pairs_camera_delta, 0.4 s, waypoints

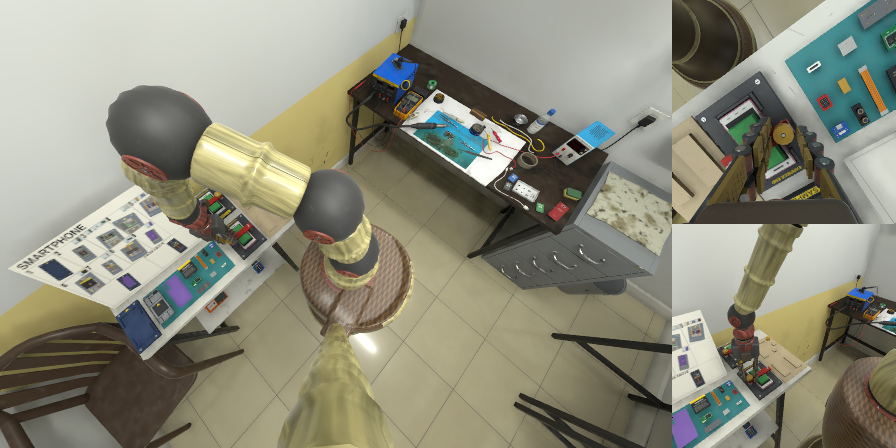R -429 61 888, 0 36 93, -96 25 -10, 33. Camera 1736, 0 -36 -93

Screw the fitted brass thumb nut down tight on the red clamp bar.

position x=+0 y=+0 z=-1 rotation rx=+0.2 ry=-15.4 rz=-39.3 grip=-11
